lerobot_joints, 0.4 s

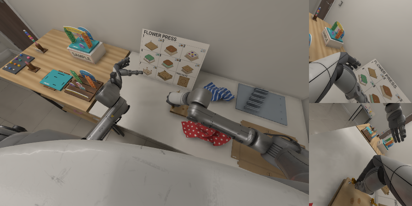R joints 26 36 -64 119 27 -57 -7, 478 -31 72, 26 -5 -97, 18 98 0, 0, tips 17 41 135, 18 55 135, 7 47 72, -11 45 63. L joints -8 21 -23 123 -26 -41 129, 571 214 249, 74 -63 -23, -62 -77 10, 104, tips 9 10 133, 25 -112 135, 6 -113 135, -11 -113 131. Torso joints 856. Base. Camera 117 13 735, 46 9 -88, 19 -98 0
{"right_j1.pos": 25.6, "right_j2.pos": 35.8, "right_j3.pos": -63.5, "right_j4.pos": 119.3, "right_j5.pos": 27.0, "right_j6.pos": -56.6, "right_j7.pos": -6.7, "right_grip.pos": 0, "right_thumb_x.pos": 16.9, "right_thumb_y.pos": 40.5, "right_thumb_z.pos": 134.6, "right_index_x.pos": 18.0, "right_index_y.pos": 54.9, "right_index_z.pos": 135.3, "right_middle_x.pos": 6.9, "right_middle_y.pos": 47.2, "right_middle_z.pos": 71.8, "right_ring_x.pos": -10.7, "right_ring_y.pos": 45.5, "right_ring_z.pos": 63.4, "left_j1.pos": -7.6, "left_j2.pos": 20.7, "left_j3.pos": -23.2, "left_j4.pos": 123.2, "left_j5.pos": -26.1, "left_j6.pos": -41.1, "left_j7.pos": 128.7, "left_grip.pos": 100, "left_thumb_x.pos": 8.8, "left_thumb_y.pos": 9.9, "left_thumb_z.pos": 133.1, "left_index_x.pos": 24.9, "left_index_y.pos": -112.5, "left_index_z.pos": 134.8, "left_middle_x.pos": 6.5, "left_middle_y.pos": -112.5, "left_middle_z.pos": 135.3, "left_ring_x.pos": -11.4, "left_ring_y.pos": -113.2, "left_ring_z.pos": 131.3, "t1.pos": 855.7, "forward.pos": 0.0, "left.pos": 0.0, "turn_left.pos": 0.0}

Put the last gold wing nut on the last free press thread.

{"right_j1.pos": 25.4, "right_j2.pos": 36.1, "right_j3.pos": -63.5, "right_j4.pos": 119.3, "right_j5.pos": 27.0, "right_j6.pos": -56.3, "right_j7.pos": -6.8, "right_grip.pos": 0, "right_thumb_x.pos": 18.1, "right_thumb_y.pos": 48.1, "right_thumb_z.pos": 132.2, "right_index_x.pos": 18.1, "right_index_y.pos": 53.5, "right_index_z.pos": 134.2, "right_middle_x.pos": 6.9, "right_middle_y.pos": 47.2, "right_middle_z.pos": 71.7, "right_ring_x.pos": -10.7, "right_ring_y.pos": 45.5, "right_ring_z.pos": 63.3, "left_j1.pos": -7.5, "left_j2.pos": 20.7, "left_j3.pos": -23.2, "left_j4.pos": 123.1, "left_j5.pos": -26.1, "left_j6.pos": -41.1, "left_j7.pos": 128.7, "left_grip.pos": 100, "left_thumb_x.pos": 8.8, "left_thumb_y.pos": 9.9, "left_thumb_z.pos": 133.1, "left_index_x.pos": 24.9, "left_index_y.pos": -112.5, "left_index_z.pos": 134.8, "left_middle_x.pos": 6.5, "left_middle_y.pos": -112.5, "left_middle_z.pos": 135.3, "left_ring_x.pos": -11.4, "left_ring_y.pos": -113.2, "left_ring_z.pos": 131.3, "t1.pos": 855.7, "forward.pos": 0.0, "left.pos": 0.1, "turn_left.pos": 0.0}
